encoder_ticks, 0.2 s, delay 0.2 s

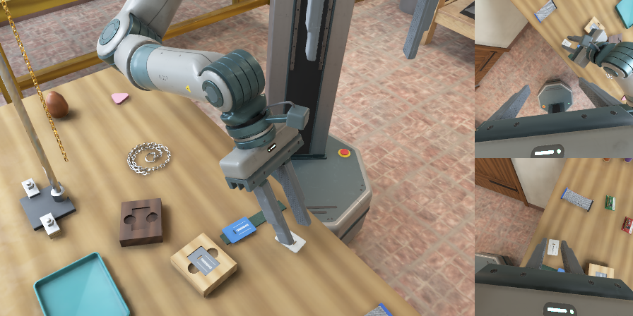R joints 50 31 -44 94 58 -80 -5, 722 -149 38, 33 37 -87, 74 -67 0, 37. L joints 104 6 -86 82 103 -97 77, 600 -63 290, 0 0 -100, 0 -100 0, 128. Torso joints 738. Camera 1134 -248 616, -70 2 -71, 2 100 0
2615,2400,1543,3113,2709,1132,1989,37,3235,2119,1067,2976,3223,941,2920,128,738

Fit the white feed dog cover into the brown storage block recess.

2607,2399,1541,3110,2704,1142,1985,37,3235,2120,1067,2976,3223,941,2920,128,738
